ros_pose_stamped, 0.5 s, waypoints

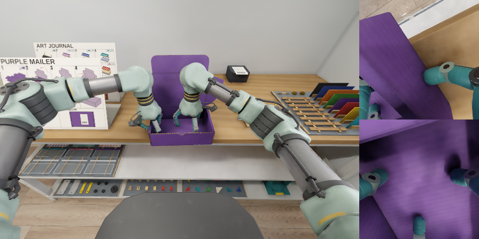R 559 -44 17, -1 0 -100, -73 68 1, 84, tips 0 -51 147, 44 25 147, -43 25 146. L 537 110 18, 0 -9 -100, -3 100 -9, 6, tips 0 15 132, 7 -7 129, -6 -7 129. Base. Head 0 43. Camera 108 1 474, 73 0 -68, 0 -100 0
right_pose: {position: {x: 0.5586, y: -0.0442, z: 0.0173}, orientation: {x: 0.397, y: -0.918, z: -0.003, w: 0.002}}
right_gripper: {position: 0.0842}
right_thumb: {thumb_x: 0.0000, thumb_y: -0.0507, thumb_z: 0.1466}
right_index: {index_x: 0.0436, index_y: 0.0252, index_z: 0.1466}
right_middle: {middle_x: -0.0427, middle_y: 0.0247, middle_z: 0.1464}
left_pose: {position: {x: 0.5374, y: 0.1100, z: 0.0184}, orientation: {x: -0.014, y: 0.999, z: -0.044, w: 0.001}}
left_gripper: {position: 0.0061}
left_thumb: {thumb_x: 0.0000, thumb_y: 0.0145, thumb_z: 0.1322}
left_index: {index_x: 0.0065, index_y: -0.0070, index_z: 0.1290}
left_middle: {middle_x: -0.0059, middle_y: -0.0070, middle_z: 0.1286}
base: {forward: 0.0000, left: 0.0000, turn_left: 0.000}
head: {pan: -0.001, tilt: 0.743}

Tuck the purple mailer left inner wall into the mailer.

right_pose: {position: {x: 0.5579, y: -0.0459, z: 0.0082}, orientation: {x: 0.395, y: -0.919, z: 0.003, w: 0.002}}
right_gripper: {position: 0.0852}
right_thumb: {thumb_x: 0.0000, thumb_y: -0.0508, thumb_z: 0.1466}
right_index: {index_x: 0.0419, index_y: 0.0279, index_z: 0.1476}
right_middle: {middle_x: -0.0439, middle_y: 0.0257, middle_z: 0.1475}
left_pose: {position: {x: 0.5382, y: 0.1104, z: 0.0147}, orientation: {x: -0.014, y: 0.999, z: 0.043, w: -0.002}}
left_gripper: {position: 0.0000}
left_thumb: {thumb_x: 0.0000, thumb_y: 0.0009, thumb_z: 0.1229}
left_index: {index_x: -0.0042, index_y: 0.0025, index_z: 0.1187}
left_middle: {middle_x: 0.0049, middle_y: 0.0025, middle_z: 0.1182}
base: {forward: 0.0000, left: 0.0001, turn_left: 0.001}
